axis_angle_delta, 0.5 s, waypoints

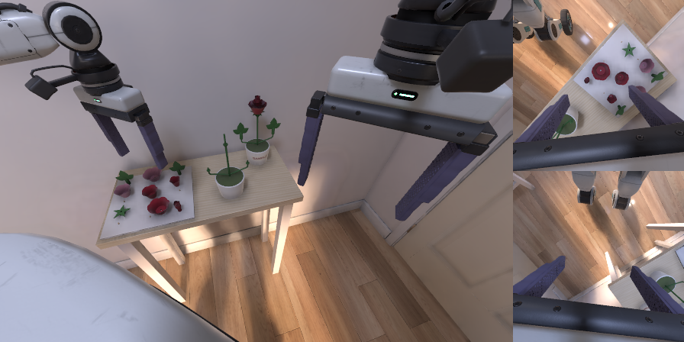R 372 0 301, 0 0 -100, 0 100 0, 128. L 347 460 213, 0 0 -100, -7 100 0, 116. Base. Camera 143 38 521, 64 33 -69, 45 -89 0

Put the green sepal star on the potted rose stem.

right position: 0.0 0.0 0.0
left position: -4.4 6.0 -10.4; rotation: 0.01 0.01 1.00 11.0; gripper: 6.6
base: 0.0 0.0 0.0
